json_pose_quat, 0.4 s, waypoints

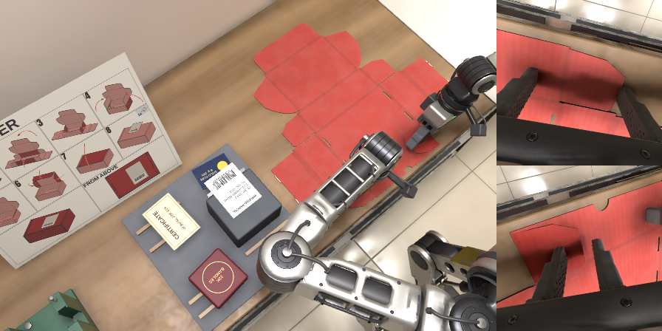R 365 -74 29, -2 44 -90, -5 90 44, 30. L 356 103 14, 0 -3 -100, -5 100 -3, 91. Camera 201 541 1059, 31 -23 -92, -59 -81 1
{"right": {"position": [0.365, -0.074, 0.029], "rotation": [0.004, 0.026, -0.974, -0.224], "gripper": 0.030}, "left": {"position": [0.356, 0.103, 0.014], "rotation": [0.000, -0.023, 1.000, -0.017], "gripper": 0.091}}

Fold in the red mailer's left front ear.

{"right": {"position": [0.366, -0.074, 0.025], "rotation": [0.005, 0.026, -0.974, -0.225]}, "left": {"position": [0.356, 0.099, 0.021], "rotation": [-0.001, -0.022, 0.999, -0.034], "gripper": 0.090}}
